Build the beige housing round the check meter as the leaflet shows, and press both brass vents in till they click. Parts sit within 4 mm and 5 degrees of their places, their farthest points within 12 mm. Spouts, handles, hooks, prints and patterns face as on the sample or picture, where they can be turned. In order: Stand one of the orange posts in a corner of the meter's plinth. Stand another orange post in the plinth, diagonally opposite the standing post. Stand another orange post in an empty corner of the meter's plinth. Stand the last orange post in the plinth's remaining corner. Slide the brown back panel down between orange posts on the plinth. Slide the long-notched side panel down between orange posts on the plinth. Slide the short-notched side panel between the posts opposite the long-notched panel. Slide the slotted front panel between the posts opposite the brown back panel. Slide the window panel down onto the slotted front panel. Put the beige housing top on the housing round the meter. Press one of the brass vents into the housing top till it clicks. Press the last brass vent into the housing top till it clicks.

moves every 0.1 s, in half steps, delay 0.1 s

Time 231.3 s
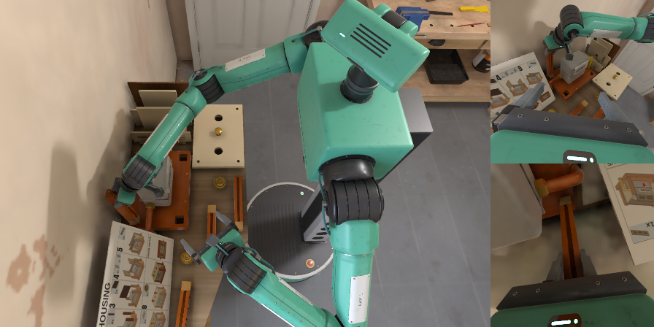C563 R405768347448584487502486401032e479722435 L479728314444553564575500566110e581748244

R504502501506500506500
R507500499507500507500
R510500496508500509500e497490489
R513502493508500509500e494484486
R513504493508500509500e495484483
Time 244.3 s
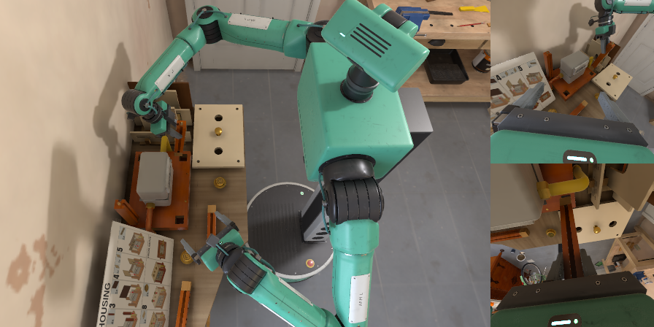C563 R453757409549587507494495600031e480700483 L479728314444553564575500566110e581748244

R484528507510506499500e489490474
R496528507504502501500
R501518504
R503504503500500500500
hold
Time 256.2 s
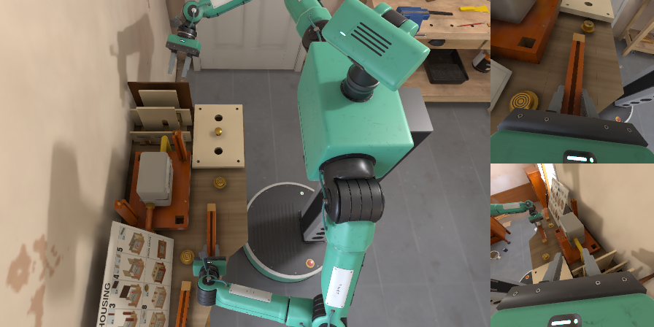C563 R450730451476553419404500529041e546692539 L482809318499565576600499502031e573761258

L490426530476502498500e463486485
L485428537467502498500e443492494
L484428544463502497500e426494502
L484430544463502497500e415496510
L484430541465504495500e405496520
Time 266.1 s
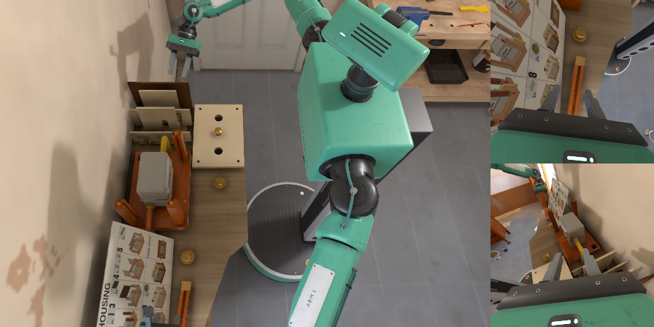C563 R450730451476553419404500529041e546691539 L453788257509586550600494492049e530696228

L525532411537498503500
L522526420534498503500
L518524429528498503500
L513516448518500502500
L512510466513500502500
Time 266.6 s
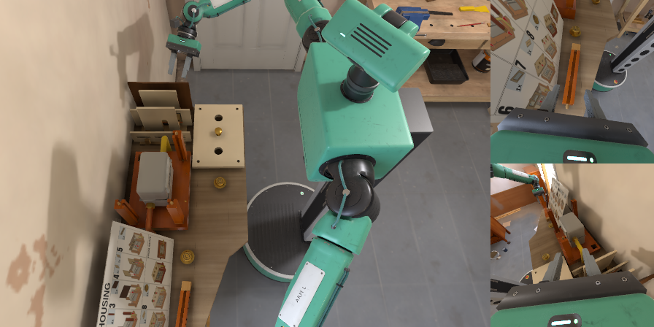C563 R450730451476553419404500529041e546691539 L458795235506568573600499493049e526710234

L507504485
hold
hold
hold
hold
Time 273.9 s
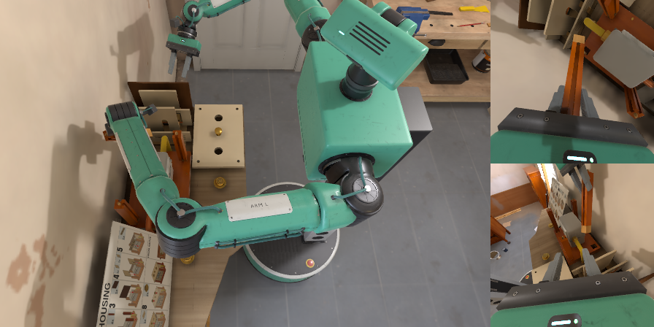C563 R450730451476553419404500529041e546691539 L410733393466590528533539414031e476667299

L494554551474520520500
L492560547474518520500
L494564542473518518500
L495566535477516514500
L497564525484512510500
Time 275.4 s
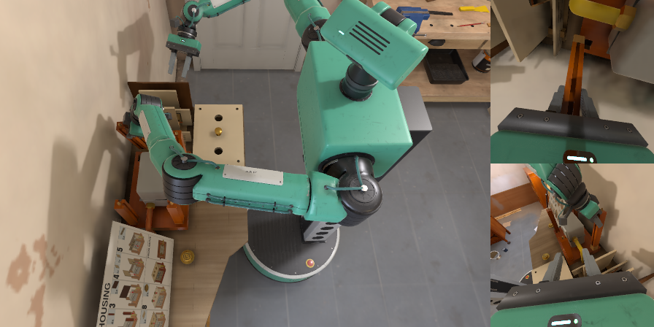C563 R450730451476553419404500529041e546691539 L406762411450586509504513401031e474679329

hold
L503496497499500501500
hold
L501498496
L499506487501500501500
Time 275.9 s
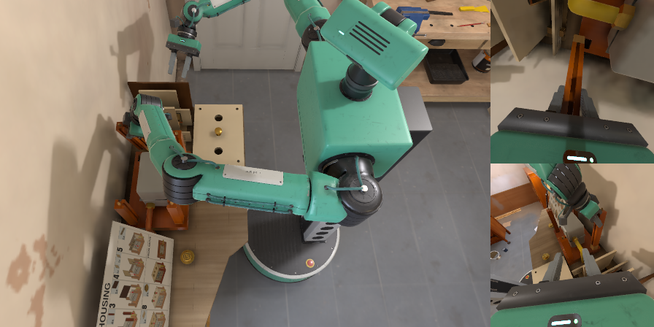C563 R450730451476553419404500529041e546691539 L406761411450586509504513401031e474679329

L495516477501500504500
L493522473
L495522472501498504500
L496516479
L497512486500500503500
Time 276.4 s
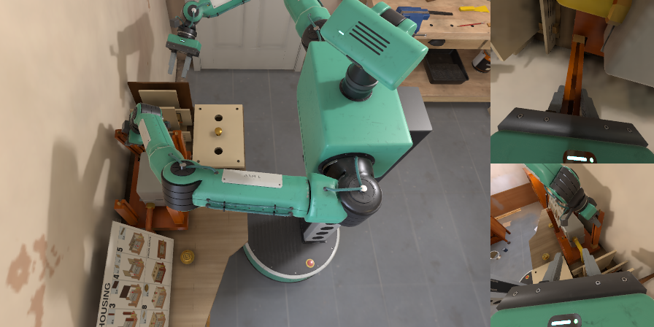C563 R450730451476553419404500529041e546691539 L404767405447584509505514401031e474681326

L500508492
L500508494497500503500
L503504497496500504500
L506502500494500506500
L508502503493500507500
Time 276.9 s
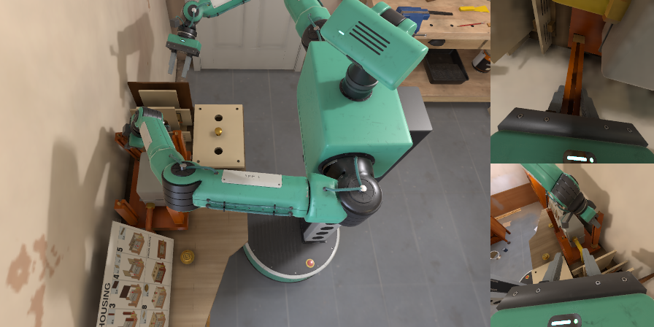C563 R450730451476553419404500529041e546691539 L403769405445583508504512401031e474682326

L510502504491498508500
L510502504491498508500
L510502504491500506500e504498527
hold
hold
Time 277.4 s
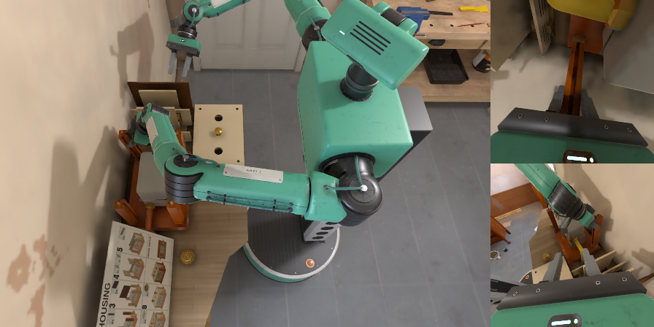C563 R451730451476553419404500529041e546691539 L405770407440580503504507400031e474682330

hold
L504508499496500501509
L504512501493500499500
L506514503493500493500
L507510501494500486500
L510508502496502482500
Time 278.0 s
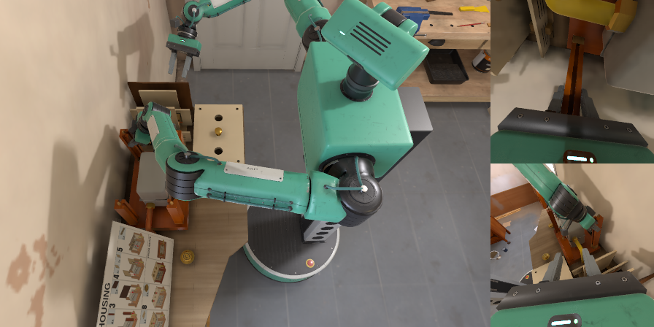C563 R451730451476553419404500529041e546691539 L406771408441581501504504400032e474682333

L510506502496502479500
L513504502496500479500
L514502500495500480500
L516500502496500482500
L513500502497500486500
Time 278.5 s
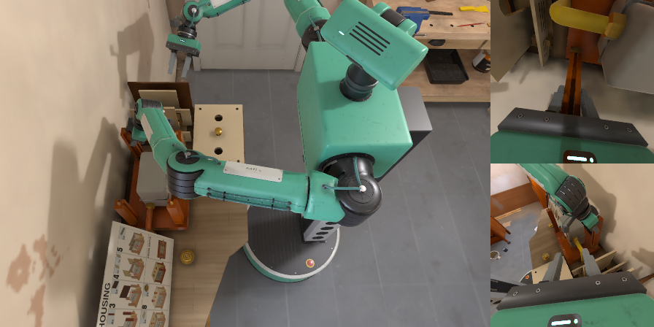C563 R450730451476553419404500529041e546691539 L408772409456590499504501400032e475685335

L507498499497500491500
L504498496
hold
hold
L504502496499500501490
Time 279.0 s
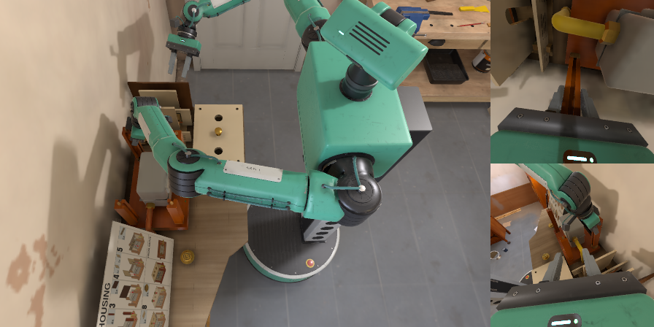C563 R450730451476553419404500529041e546691539 L409772410463593499503500400032e475686336

L507508496499500504500
L507516496
L504524496
L501538496499498499500
L499550496
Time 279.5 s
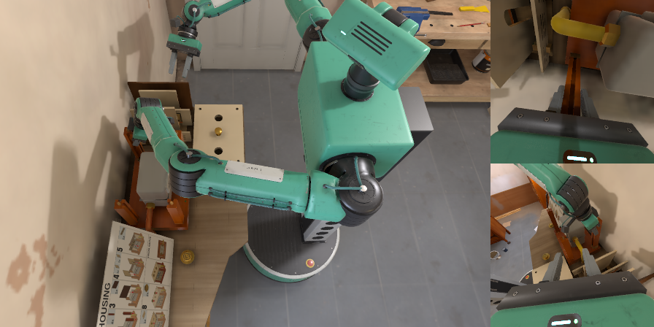C563 R451730451476553419404500529041e546691539 L410773410460592499503500400031e475686336

L499552496499500496500
L500546494
L501532496
L501530496
L501522496
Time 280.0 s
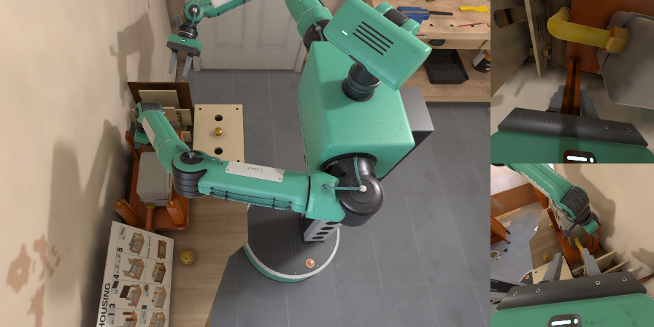C563 R451730451476553419404500529041e546691539 L410779410460592499503500400031e476691338

L501514496
L503508494
L503504494499500499519
L504502496
hold
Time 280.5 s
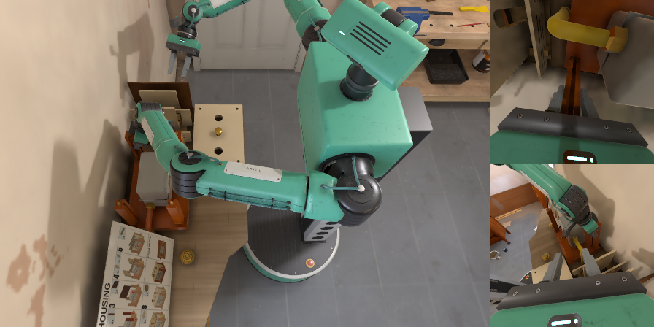C563 R450731451476553419404501529041e546691539 L409780409461592499503500400042e476691337

hold
hold
hold
hold
hold
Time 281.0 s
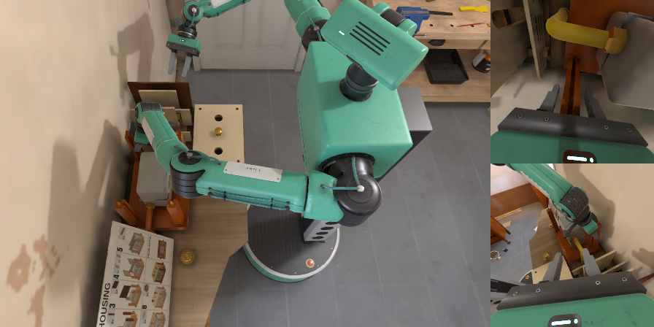C563 R451730451476553419404500529041e546691539 L410780409461592498503499400050e476691338

R499504501503502494491 L506476497
R496510507506508489500 L511452497
R493518510510514482500 L516428499
R491524514514518478500 L520418497500498500500
R489528517517520475500 L521416487506494500500
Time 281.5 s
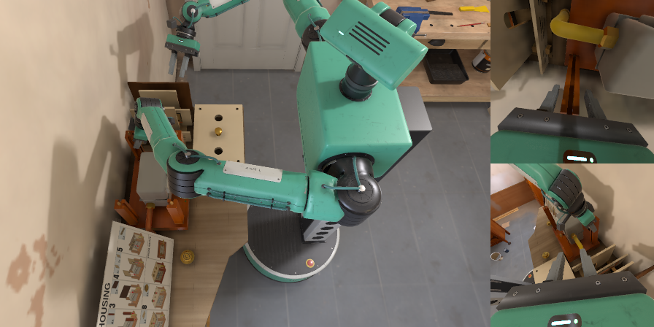C563 R449733453476558422406507534032e545691539 L411771410461592498503500400050e475684335

R487530518517522475500 L523426475513490499490
R487532518517524475500 L526446455520482497500
R486532520517526475500 L526468441525476497500
R486530520519528476500 L526482435528474497500
R487530518519528476500 L528486434530474496500e505490408
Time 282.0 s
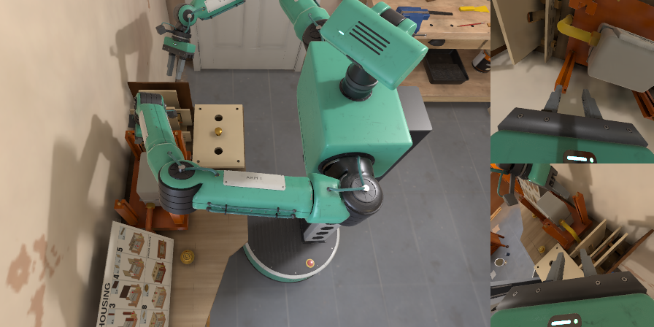C563 R445741459477574437419521554032e540692537 L417755402461592505516512402040e474672318

R487528521519528479500 L528484434528474495500
R488530523519528482500 L526482435528474495500
R487530521519530482500 L528484437528474492500
R487528521519532482500 L528482434530474490500
R487528518519532485500 L528484434530474490500
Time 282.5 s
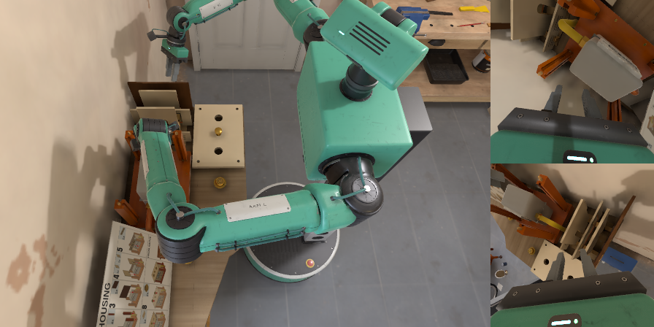C563 R441750465479587456440524577032e533692535 L423751385462590520539535415040e477670292

R487528521519532487500 L526484432528474492500
R488528520519532487500 L526482435527474490500
R488526523520532489500 L526482435527476488500
R488528523518534490500 L528482434528476486500e546514421
R487528521520534492500 L528482434528476486500e552510421
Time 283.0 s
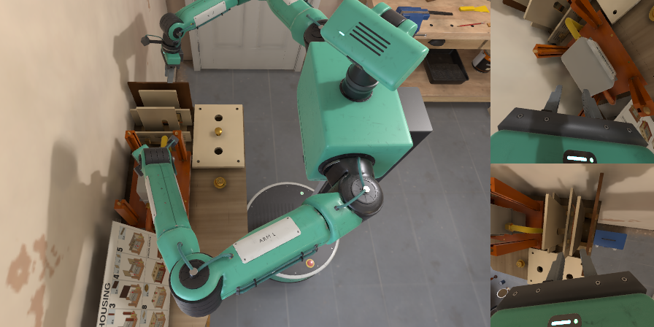C563 R437758470481596477468516594032e526694532 L430747368464587535561550438040e487673267

R488524520518530493500e466502483 L528482434528476486500e553514423
R490518518516526496500 L528484434528476486500e557518430
R493512513513520499500 L526482435527476485500
R497510508510514499500 L528482434528476483500
R500504503504508499500 L529482435528478483500
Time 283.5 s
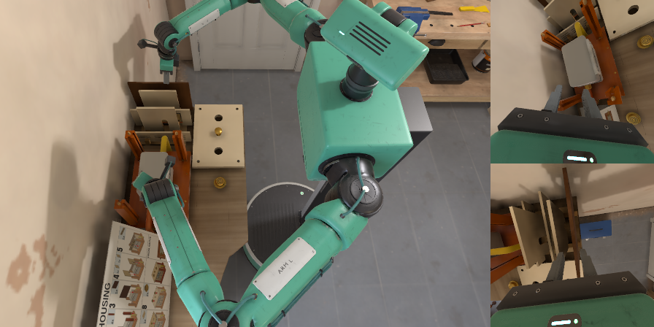C563 R433764476483598496494503600032e520694528 L436742351465580548578553468040e503676247

L526482435527478482500
L526482435527480482500
L526482435526480480500
L526480435527480479500
L528480437527480479500
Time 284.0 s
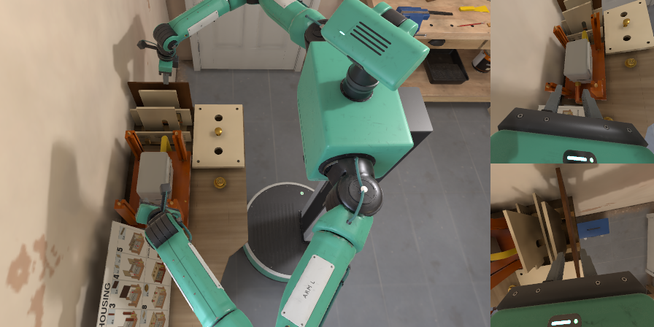C563 R433765476484599499498501600032e519695528 L443738334467572561590543497040e522681232

L528482434527482479500
L528482437526482478500
L526480435527482476500
L526480435527484476500
L526482438526484478500
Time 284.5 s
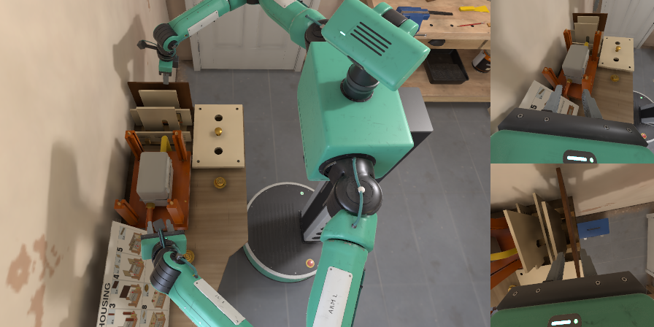C563 R433765476484599499498501600032e519695528 L449733317469562572595522522040e541684223

L523484447521486479500
L519488459517490483500
L513490473511494489500
R501500501 L509494486506498494500
hold
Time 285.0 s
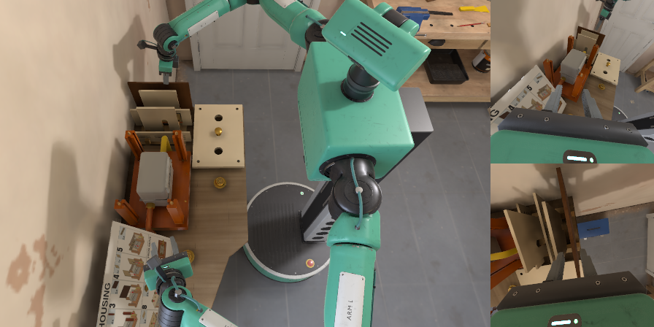C563 R433765476484599499498501600032e519695528 L454729304471553579594500534040e553684220

hold
hold
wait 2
L503500503
R503498503 L501500504
hold
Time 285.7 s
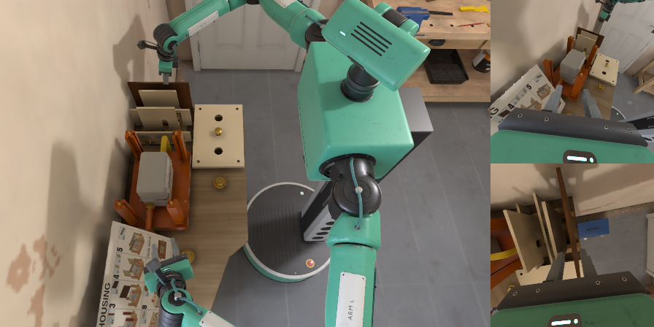C563 R433765476484599499498501600032e519695528 L455729303471553580594499534040e553684220

hold
hold
R500520500
R497540503
R496552504
R497552506500500503500
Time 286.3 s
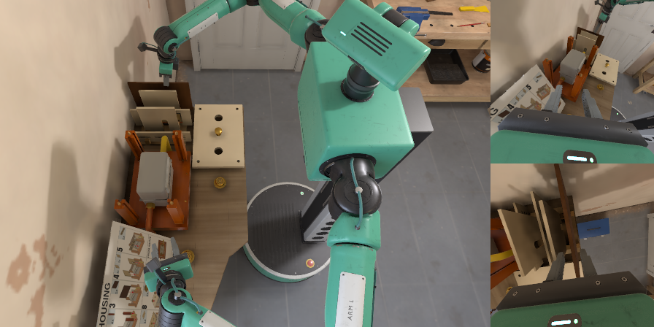C563 R433769476484599499498501600032e519696527 L455729303471553580594499534040e553684220

R500546503
R501534501
R503518500
hold
hold
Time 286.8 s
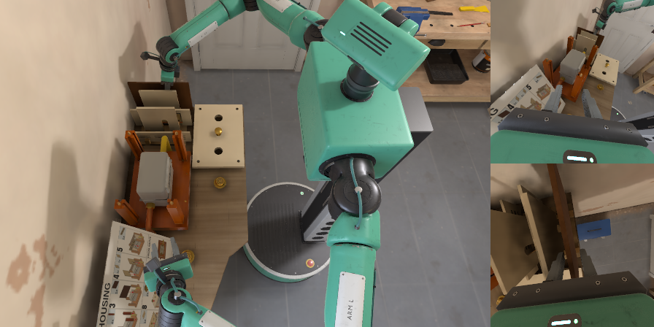C563 R432780477483598499498501600032e518700526 L454729304471553580594499534040e553684220

R503498500500500500468
hold
hold
hold
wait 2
R501498501
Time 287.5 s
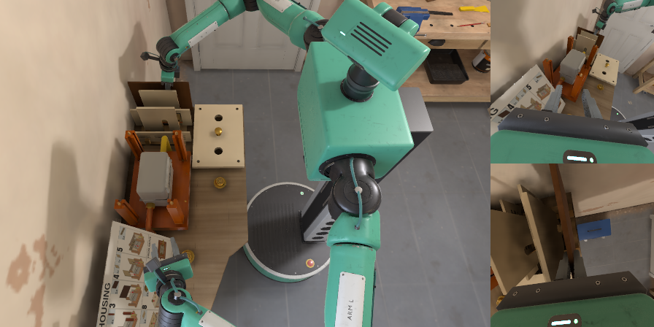C563 R432780477483598499498501600008e518700526 L454729304471553580594499534040e553684220

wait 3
R503478500
R504454501
R506430500
R510420502
R510416502
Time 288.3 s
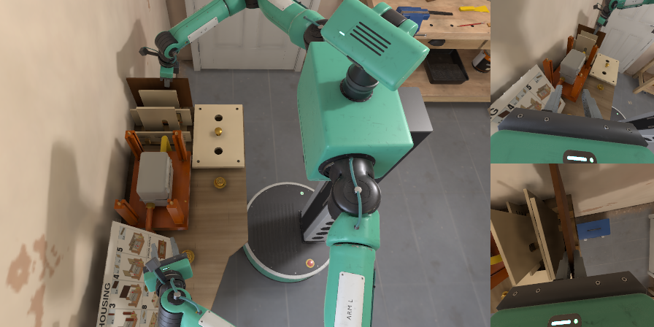C563 R432772477483599499498501600008e519698527 L454729304471553580594499534040e553684220

R508414500500498500500
R506412497503496500500
R506406494504494501500
R506398492506490500500e490466498
R504390490508488500500e483460494
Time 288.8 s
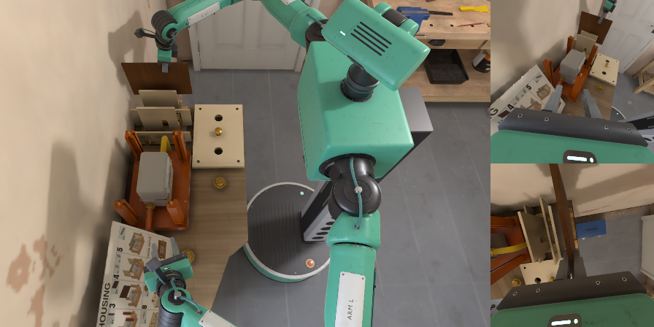C563 R434749477483599500495499600008e521691529 L454729304471553580594499534040e553684220

R506388489508486500500 Le494496500
R506390486507486501500
R503392480506482500500
R502394470504478501500
R500402455503472503500
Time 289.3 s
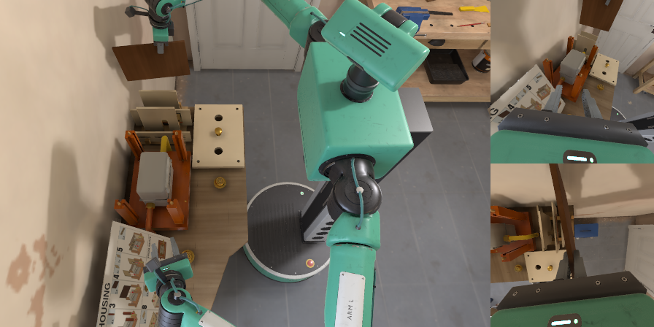C563 R435721473483598505482492598008e517681528 L454729304471553580594499534040e553684220

R498416443500466503500
R495436435499464504500
R494454433497464506500
R495468429496462507500
R494476428496462507500
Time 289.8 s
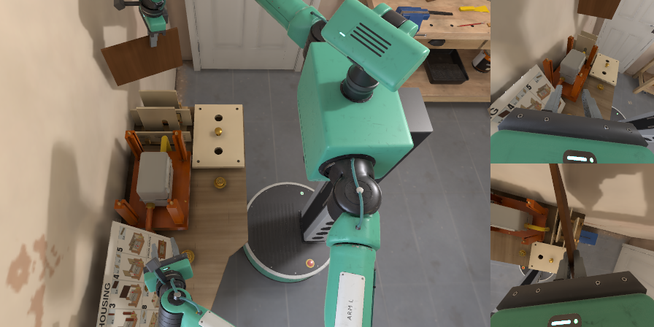C563 R433702459480598500454491588008e508675521 L454729303471553580594499534040e553684220

R492486426496464507500
R489492426497464508500e466492469
R488498425498464510500e468498470
R488504422500464511500e464502463
R488514419503464511500
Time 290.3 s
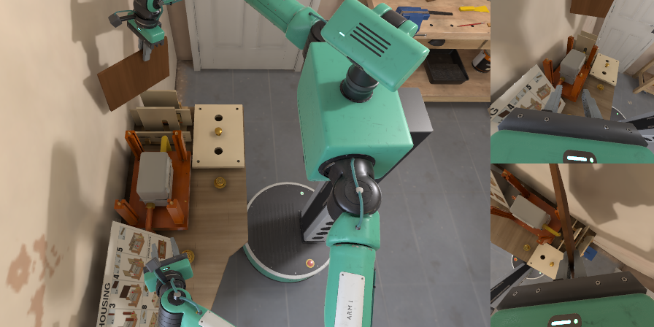C563 R430699439475596489427489568008e500674514 L454729303471553580594499534040e553683220

R485522419504464513500
R483526416506464514500
R484536415506464514500
R484540415507466513500
R483542416508466514500
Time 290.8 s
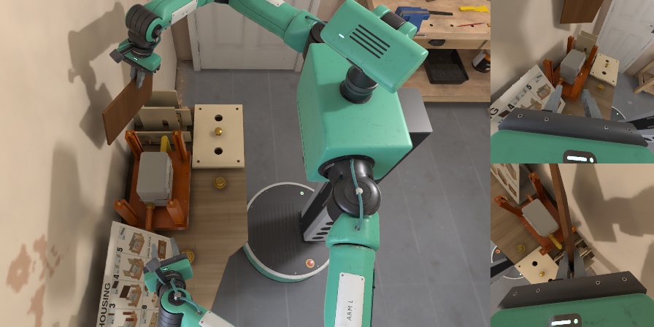C563 R425706416469594484411477539008e490677502 L454729303471553580594499534040e553684220

R481544415510466516500
R481544415510468516500
R482540422510470513500
R484536432508472511500
R489526449506478509500
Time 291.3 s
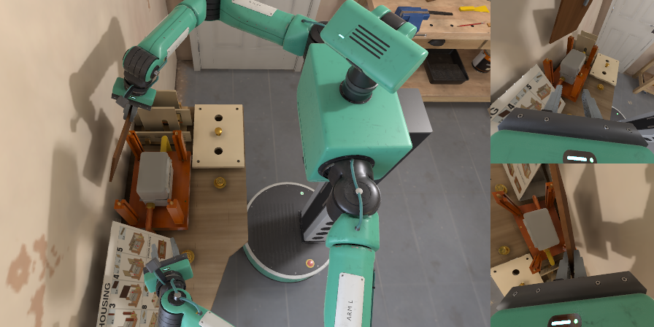C563 R420718394463591483407464509008e480681487 L454729303471553580594499534040e553684220

R495516469503486506500
R500506486501494504500
hold
R503496503
hold
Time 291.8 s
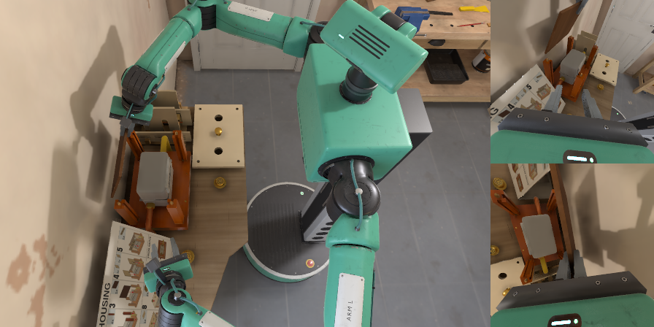C563 R418722385461590482409460497008e477683480 L454729303471553580594499534040e553684220

hold
hold
hold
R503496506
hold
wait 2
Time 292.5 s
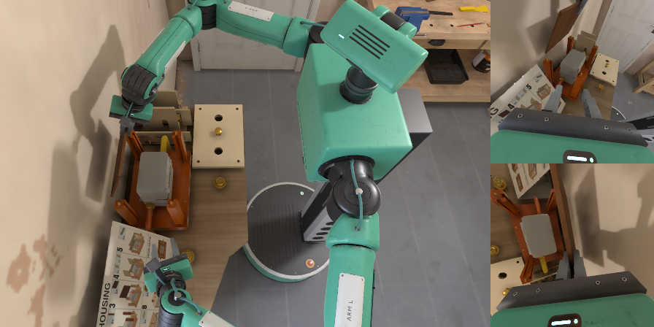C563 R418722386461590482409460497008e477683480 L454729303471553580594499534040e553684220

R511506497499500501500
R518516493
R521520496
R518516502
R516512504
R513508502
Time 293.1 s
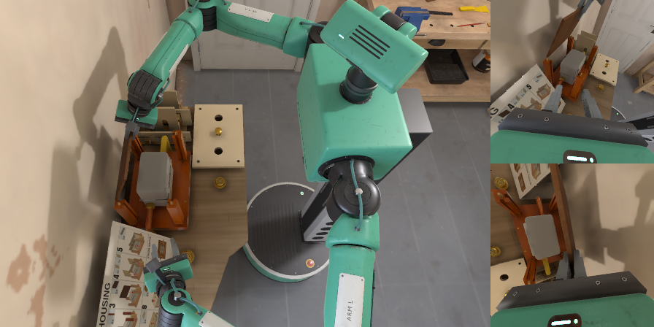C563 R421726384460590482409459497008e477685481 L454729303471553580594499534040e553684220

R508504500499500499500
R504502499499500496500
R497498500500500492500
R489496500499500487500
R476492501499500479500
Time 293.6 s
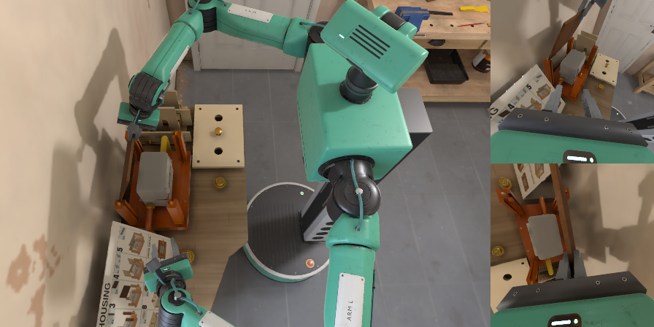C563 R422728384464591481407463497008e477686480 L454729303471553580594499534040e553684220

R466492502500500472500
R462492501500500469500
R462496501500500472500
R466500502500500475500
R470504504499500479500
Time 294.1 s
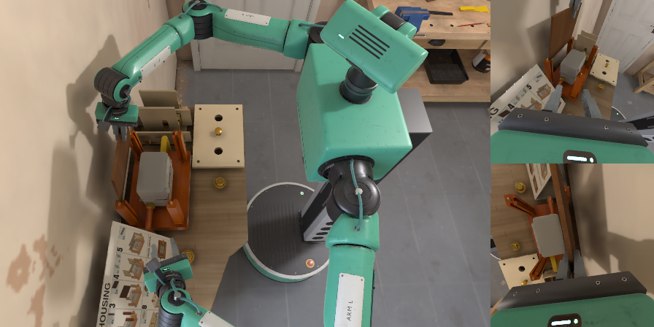C563 R413727384488598482401487497008e473685470 L454729303471553580594499534040e553684220

R479508504499500484500
R489510503
R497506503499500499500
hold
hold
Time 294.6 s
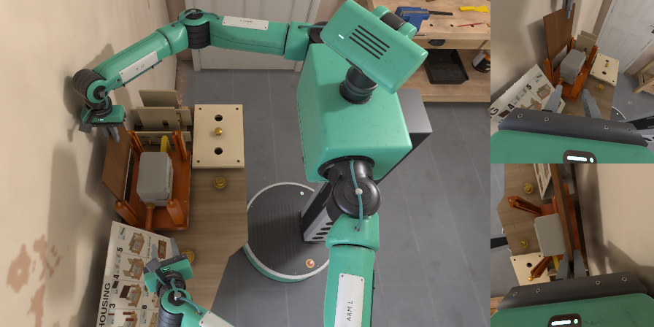C563 R407730384501598482400500496008e472686461 L454729303471553580594499534040e553684220

hold
R503520503501502501500
R503544503
R503566503
R504574504
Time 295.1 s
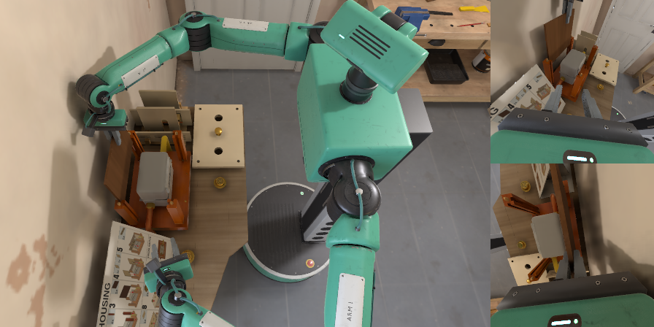C563 R408736384500598482400500497008e472688461 L454729303471553580594499534040e553684220

R506588503
R504594501
R504596501500500500500
R504588501
R504574501
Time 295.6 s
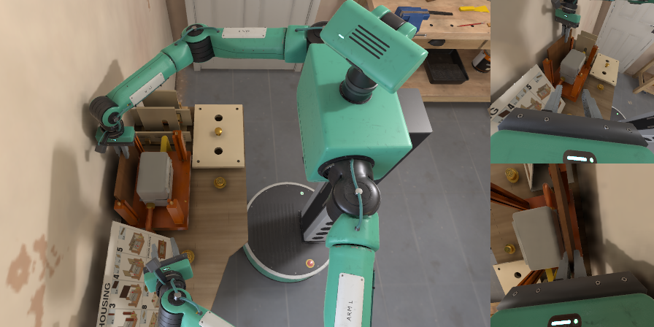C563 R408761384500598483400500497008e473699461 L454729303471553580594499534040e553684220

R504552501
R503538503
R504530504500500500523
R503516503
hold
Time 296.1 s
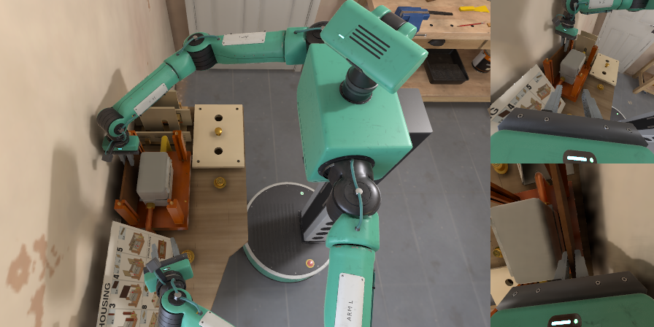C563 R408773384500599483400500497023e474706458 L455729303471553580594499534040e553684220

hold
hold
hold
R504474504
R501452507
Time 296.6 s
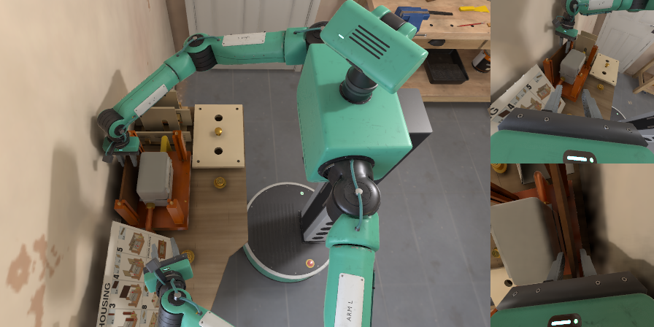C563 R408774384501598483400500497031e474707458 L454729303471553580594499534040e553684220

R501432513500504500500
R504430518500510500500
R507442533499520504500
R509466547501530507500
R511480554501536507500
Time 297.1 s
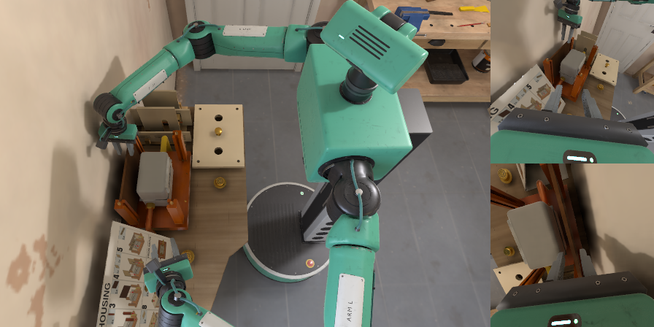C563 R408759389497598483400498508031e474700465 L454729303471553580594499534040e553684220

R511486554500538508500
R511488551500538508500
R511488551498538510500
R512488552497538508500
R514490554497538508500
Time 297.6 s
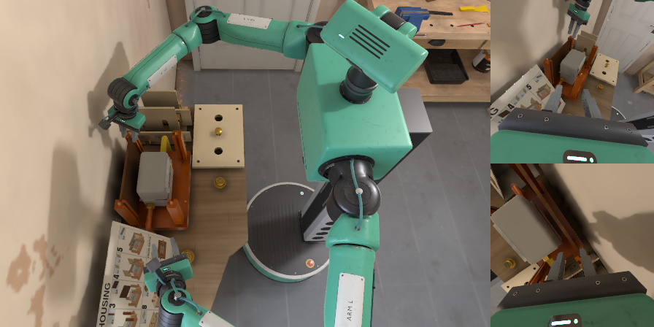C563 R411755402483598486410490542031e479698481 L454729303471553580594499534040e553684220

R512494552496538510500
R512496552494538511500e525496546
R511500554493538510500
R511502554493536510500
R512508552491536511500
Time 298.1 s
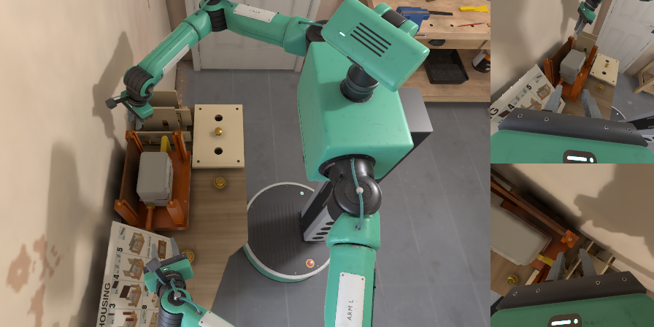C563 R413754416470595490431486571031e486697494 L455729303471553580594499534040e553683220

R512510552491536511500
R512514552490536513500
R512516552489536511500
R512516552487536513500
R512518552487534513500
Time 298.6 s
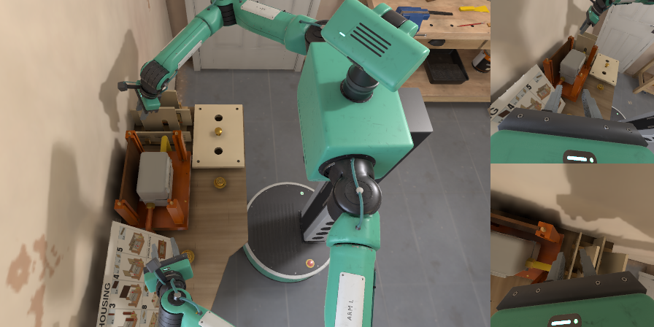C563 R416758429458590493459488590031e495701506 L454729303471553580594499534040e553683220

R512520552487534513500
R511520551487534513500
R511518548486530511500
R511514543486526511500
R508510531490520510500
